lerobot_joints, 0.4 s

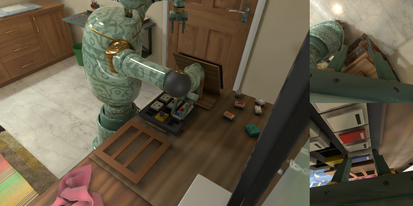R joints 111 46 -117 122 -132 128 154, 365 -297 71, -32 -48 -82, 83 -56 0, 45. L joints 148 74 -114 130 -110 121 -77, 380 319 242, 0 0 -100, 100 0 0, 57. Torso joints 216. Base. Camera 290 -1022 740, -4 77 -64, 100 4 -1
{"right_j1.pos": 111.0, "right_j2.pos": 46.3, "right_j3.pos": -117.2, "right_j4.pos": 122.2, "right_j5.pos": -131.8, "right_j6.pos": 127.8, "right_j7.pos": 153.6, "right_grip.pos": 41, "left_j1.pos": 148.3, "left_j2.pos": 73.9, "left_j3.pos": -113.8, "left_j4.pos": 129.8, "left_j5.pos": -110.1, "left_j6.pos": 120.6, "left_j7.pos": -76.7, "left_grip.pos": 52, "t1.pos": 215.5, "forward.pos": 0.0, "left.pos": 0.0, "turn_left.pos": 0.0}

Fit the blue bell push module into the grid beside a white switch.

{"right_j1.pos": 109.1, "right_j2.pos": 46.0, "right_j3.pos": -117.2, "right_j4.pos": 121.3, "right_j5.pos": -132.6, "right_j6.pos": 126.3, "right_j7.pos": 154.3, "right_grip.pos": 32, "left_j1.pos": 148.2, "left_j2.pos": 73.8, "left_j3.pos": -113.8, "left_j4.pos": 129.6, "left_j5.pos": -110.1, "left_j6.pos": 120.5, "left_j7.pos": -76.7, "left_grip.pos": 52, "t1.pos": 215.3, "forward.pos": 0.0, "left.pos": 0.1, "turn_left.pos": 0.0}
